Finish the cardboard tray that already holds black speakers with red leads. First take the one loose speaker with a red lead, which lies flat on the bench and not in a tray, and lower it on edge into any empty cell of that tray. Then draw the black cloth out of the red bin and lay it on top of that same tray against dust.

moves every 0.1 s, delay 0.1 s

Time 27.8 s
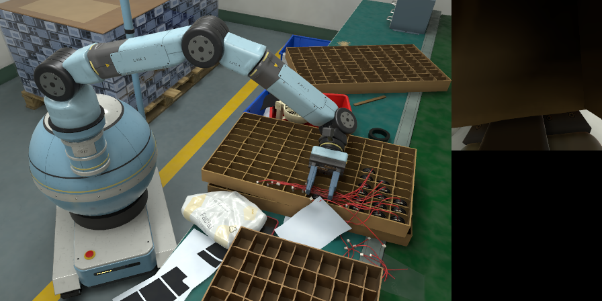C541 R564682417466533412593500464047e490609491

hold
hold
hold
hold
R495495506501500500500
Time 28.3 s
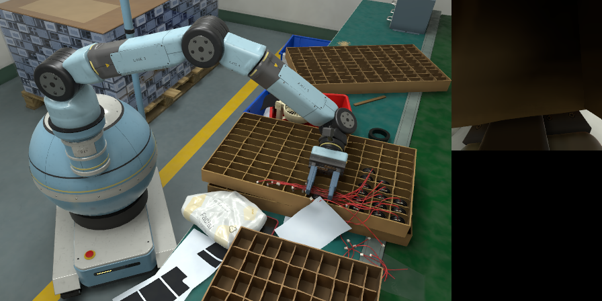C541 R564682417466533412593500464047e490609491

R489492510503500499500
R482493510507499497500
R478498507509500496500
R480501504508500497500
R485504501506500498500
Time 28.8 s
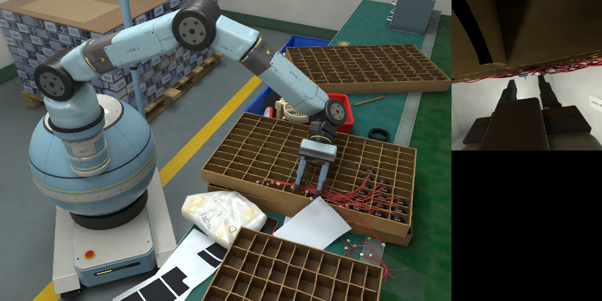C541 R556681421468543415593500464047e485597491

R489504495
R493502492
R495501491501501499500
R495498492502503498500
R495495495502505496500
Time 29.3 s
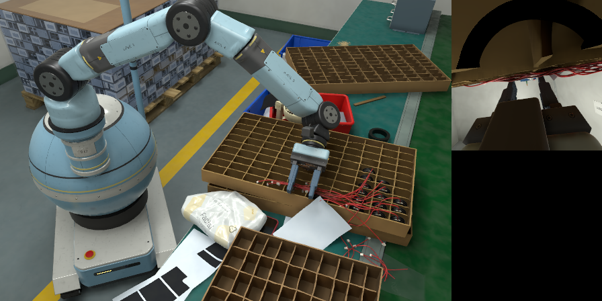C541 R551683417468547418593500463047e481592488

R496493497502508494500
R495492499503510492500
R494491498504512490500
R493489497505514489500
R494490497505515489500
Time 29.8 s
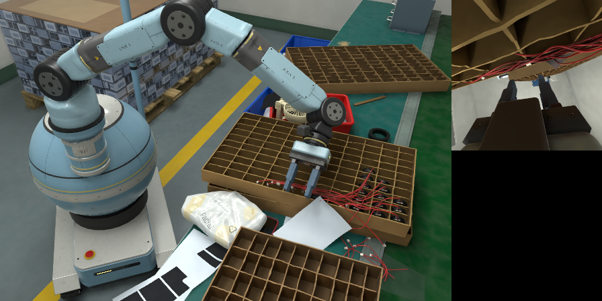C541 R548679415461557427584490447047e479590483

R494492498505514489500
R493495498505514489500
R492497498505514489500
R493499497505514489540
R494499498505515489540
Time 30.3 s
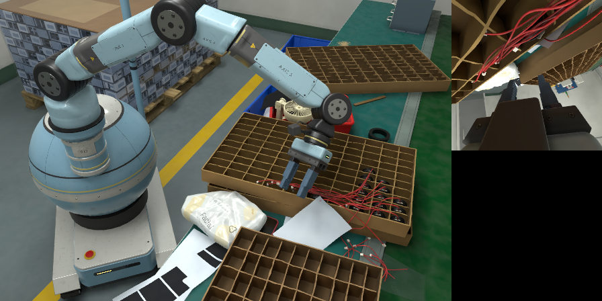C541 R545677414458572445564480425047e475586477

R493500497505515489540
R493501498505514489540
R493501497505514489538
R494501498505514489500
R494500497505514488500
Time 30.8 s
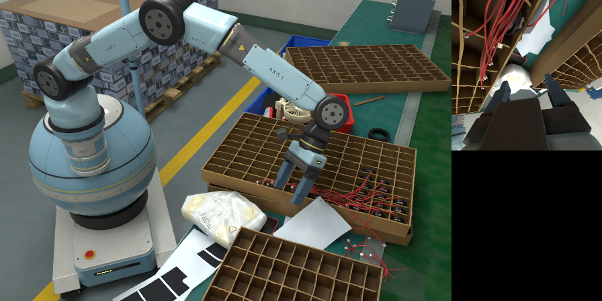C541 R541678412461585463536478410079e470583469

R494499497505514488500
R494500497505514489500
R495500498505514489500
R495499498505514489500
R495499497505514489500
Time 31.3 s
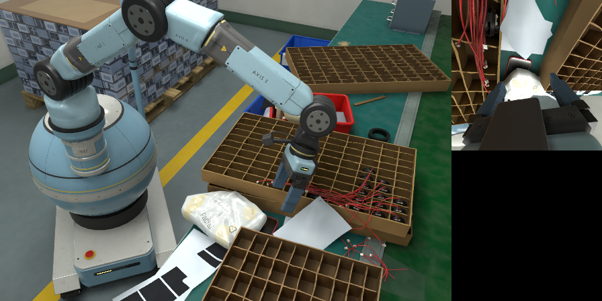C541 R539679410473594481506482402094e462578462

R495500497505515489500
R495499497505515489500
R495501496505514489500
R495512497504513489500
R496524498504511490500
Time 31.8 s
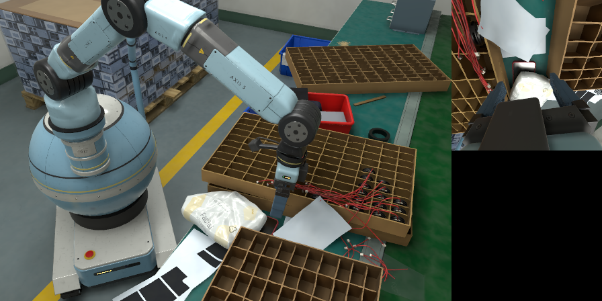C541 R536681408490599495477492403094e454573456

R498531499503508493500
R498532499502505496500
R499525501501503497500
R499517500501502498500
R500507501500501499500
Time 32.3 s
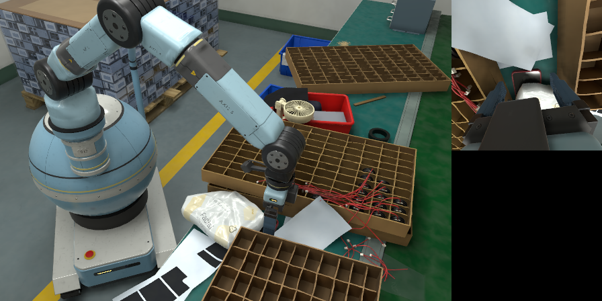C541 R535696408499600500465500406094e452576450

hold
hold
hold
R500506500
R500513500
R500518500
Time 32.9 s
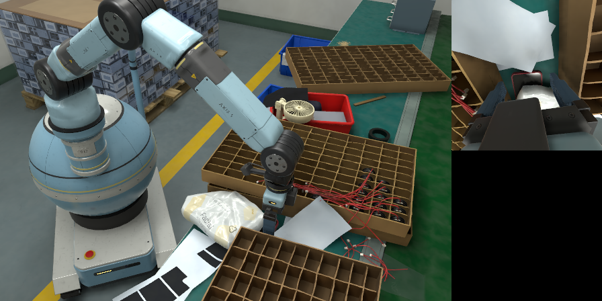C541 R535699408500600500464500407094e453577450

R500518500
R500515500
R500511500
R500505500
hold
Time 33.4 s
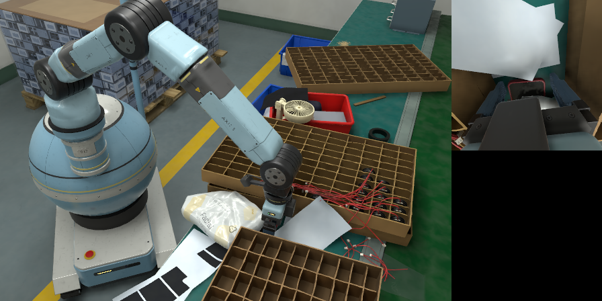C541 R535708407499600500464500407094e456582448

hold
hold
hold
hold
hold
hold
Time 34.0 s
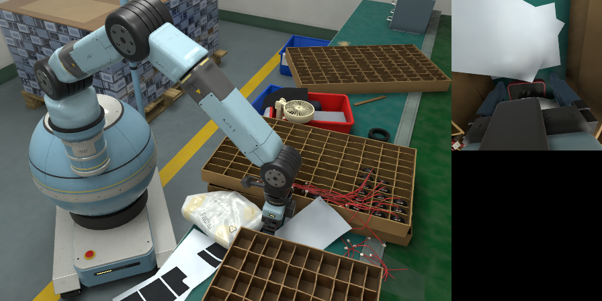C541 R535708407500600500464500407094e456583448

R500499501
R500500501
R500501501
R500502500
R500502500
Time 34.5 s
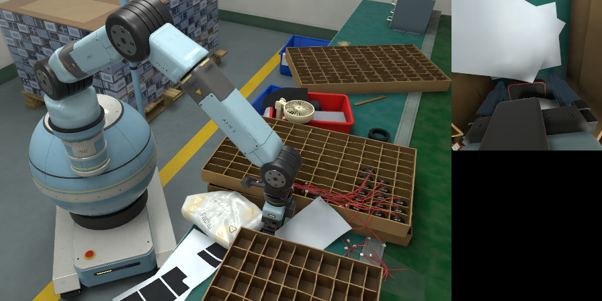C541 R535709407499600500464500407094e456583448

R499501500
R501501500
R503502499
R506502498
R508502497
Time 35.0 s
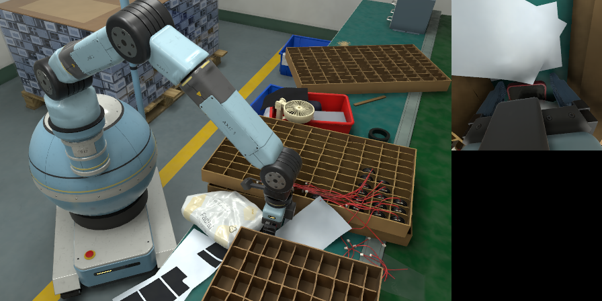C541 R536710407500600500465500406094e457584447

R509502498
R510501498
R513501497
R511501497
R510501497
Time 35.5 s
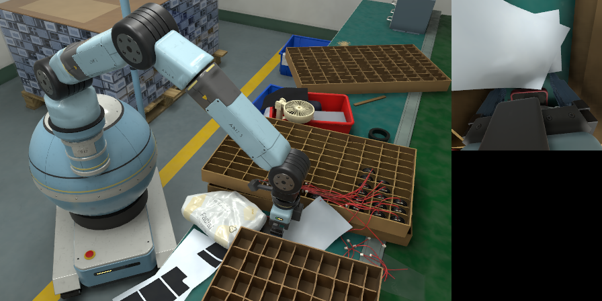C541 R540710406499600500465500406094e459588447

R511501497
R510501498
R509501498
R506501499
hold
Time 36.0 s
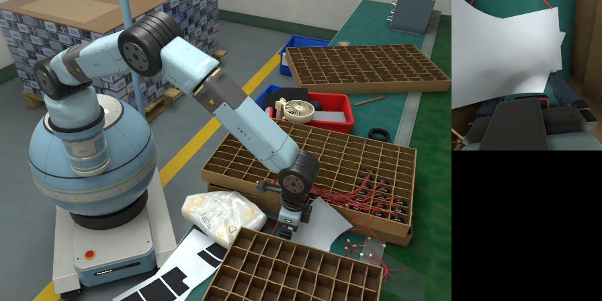C541 R545710404499600500465500407094e462592447

hold
hold
R499490501
R498479501
R497465501
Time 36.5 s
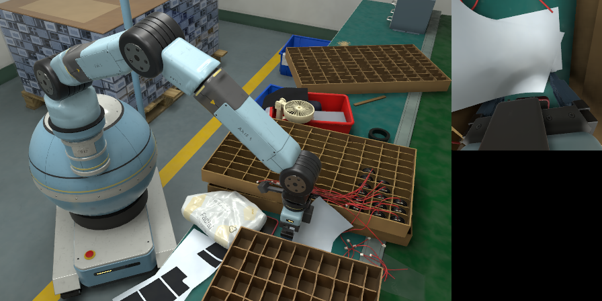C541 R546709404499600500465500407094e462591447

R498457501
R498448501
R498445502
R497446510
R498453521500499500500
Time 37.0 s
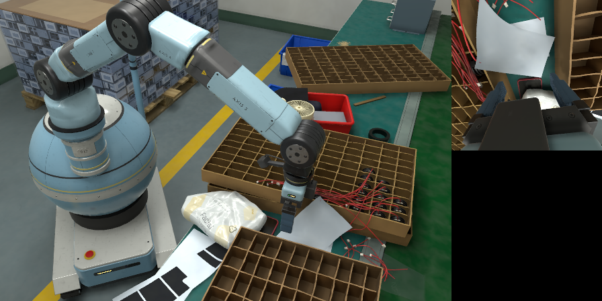C541 R545686405500600500464500407094e456579451

R500468537500498500500
R501484549500497500500
R501492555500497500500
R501493556500497500460
R501494557500497500460
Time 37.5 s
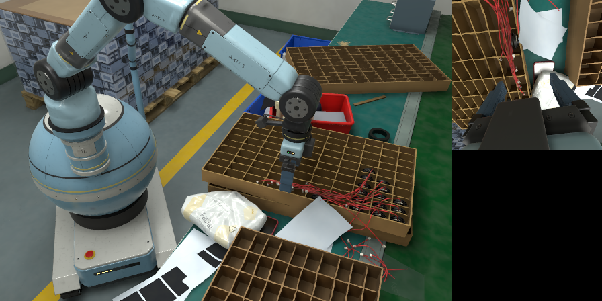C541 R545671425500600499468499405094e451565463

R501494556500497500460
R501494555500497501460
R501494556500497501468
R501495556501497500500
R501496555
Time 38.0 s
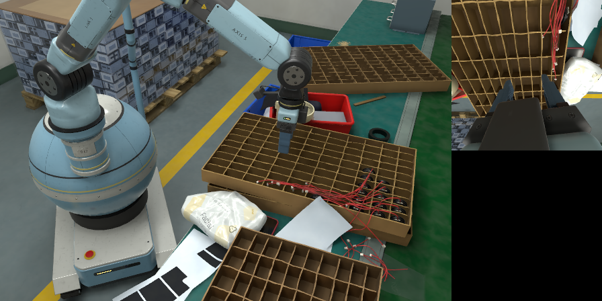C541 R545669456500600499473499404056e450556477

R501498555500498500500
R501499557500497500500
R501500556500497500500
R502500555500497500500
R501501556500497500500
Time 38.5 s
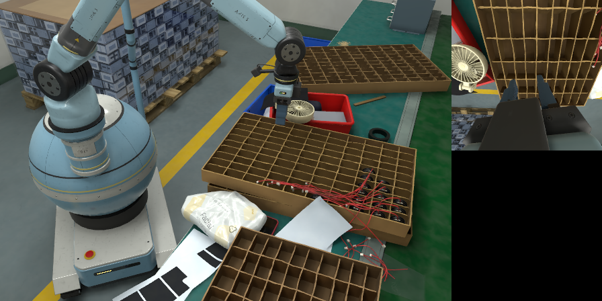C541 R545668486500600499478499402042e450552490

R501503555500497500500
R501504556
R501505556501498500500
R501504556501497500500
R501505555500497500500
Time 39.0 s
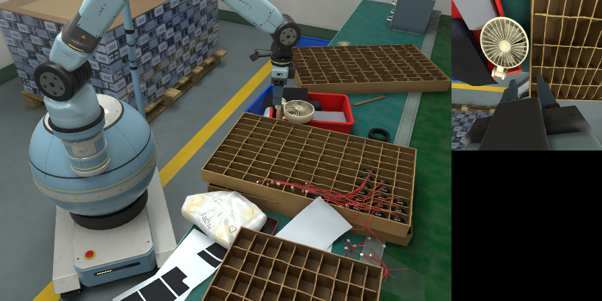C541 R546670516500600499483499402042e453552503

R501504555500498500500
R501504553500498500500
R501504546500498500500
R501503539500498500500
R501502528
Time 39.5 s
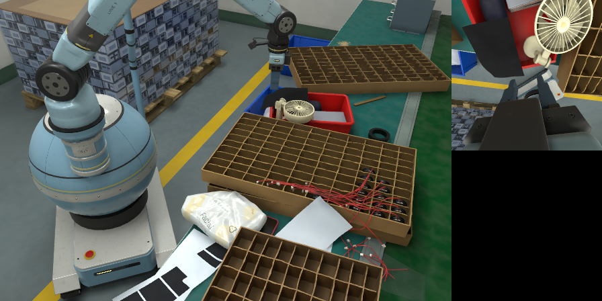C541 R546673545500600499487499401042e457555515

R501501519
R501500509
R500499504
hold
hold
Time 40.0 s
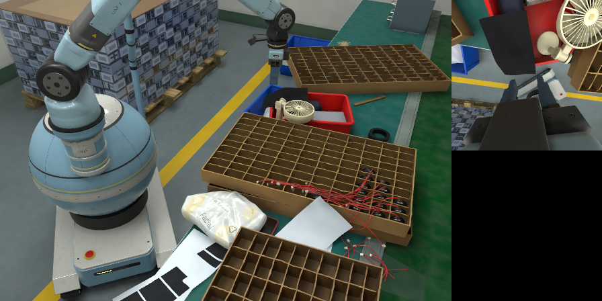C541 R546674554500600499488499401042e459556520

hold
hold
R500508500
R500518500
R500528501
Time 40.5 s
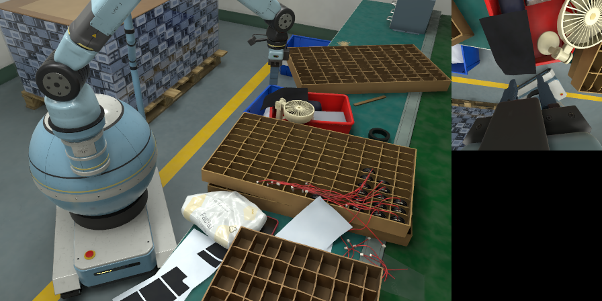C541 R546676554500600499488499401042e459557520

R500532501500499500500
R500534501
R500530501
R499523501
R499515500
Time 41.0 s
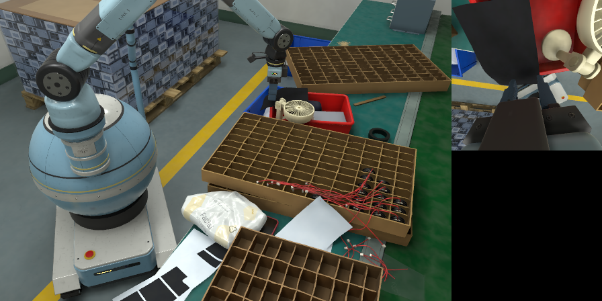C541 R546693554500600499489499401042e466565521

R500508500
hold
hold
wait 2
R500499500
R500501500
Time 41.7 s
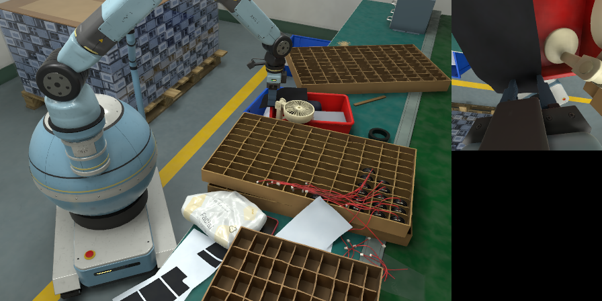C541 R546697554500600499489499401042e468567522

R500503500
R500504500
R500504501
R500499500
hold
hold
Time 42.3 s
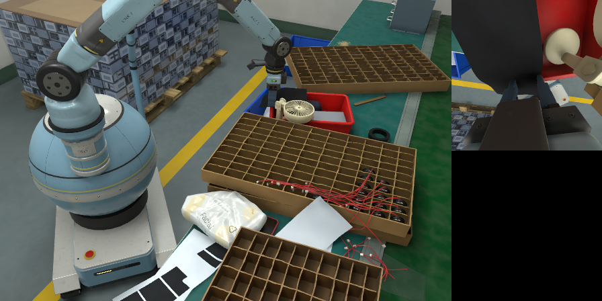C541 R546698554500600500489500401042e469567521

hold
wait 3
R499501501
R499502501500500500490
R500503500500500500490
R500503500500500500490
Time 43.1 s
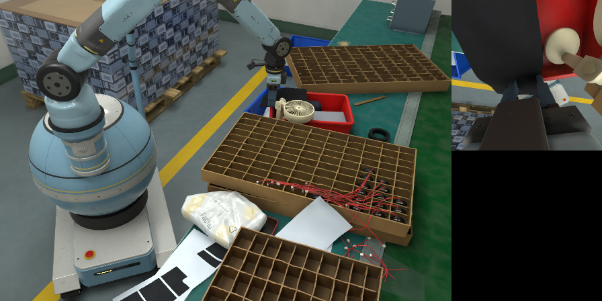C541 R546698555500600500489500401036e469567522

R499503499500500500490
R499503500499500500490
R500503500499500500490
R500502500500500500490
R500502499500500500493
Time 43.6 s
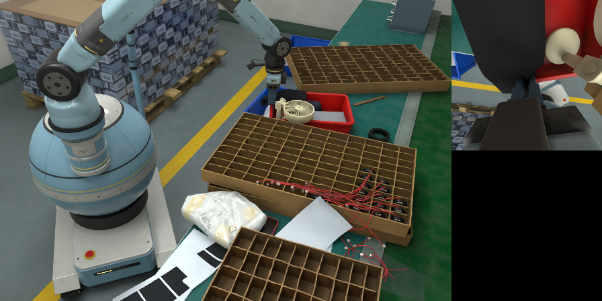C541 R546698554500600499489499401012e469567522

R500503500500500500494
hold
hold
hold
R499502501
hold
hold
R500503500
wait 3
R500502500
hold
hold
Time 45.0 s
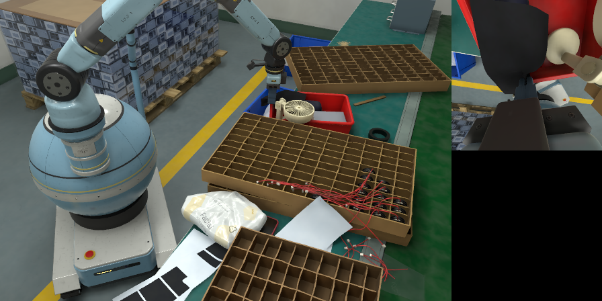C541 R546698554500600500489500401003e468567522

R500503500
hold
hold
hold
hold
R500502500
hold
R500503500
hold
hold
hold
R500502500
hold
hold
R500503500
hold
hold
hold
hold
R500502500
hold
R500503500
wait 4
R500502500
hold
hold
hold
R500493499
R500482499
R500468499
R500459499
R501452499
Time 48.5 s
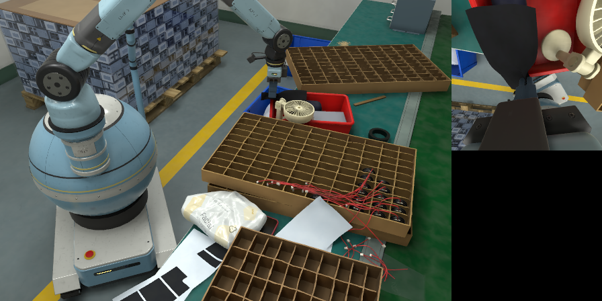C541 R546689554501600500489500401003e465563521

R501448497
R504450488500501500500
R509456476500502499500
R513471463499502497500
R515484455499502495500
